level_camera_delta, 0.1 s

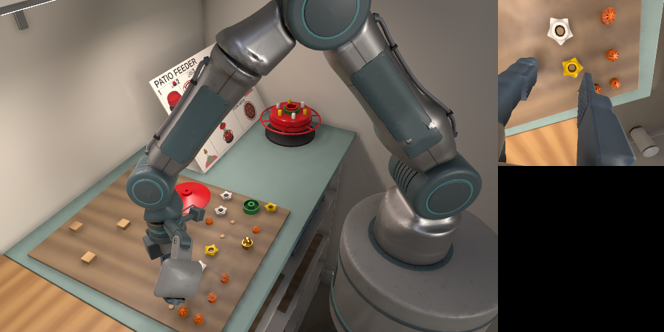R -144 646 459, 8 99 -12, 52 -15 -84, 57. Base. Camera 694, -1 61 79, 100 1 0

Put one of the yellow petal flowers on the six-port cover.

R500504500500501500500 B500500500
